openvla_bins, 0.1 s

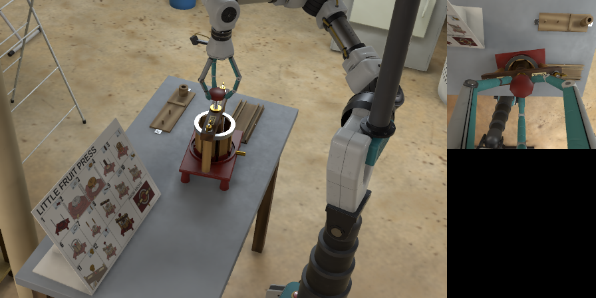R -21 -174 1844, -7 75 66, 74 -41 54, 50, tips 0 -31 199, 27 15 199, -27 16 199. Base. Camera 1378, 7 -75 -66

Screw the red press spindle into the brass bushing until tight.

128 128 128 125 162 158 51 128 128 128 128 128 128 128 128 128 128 128 128
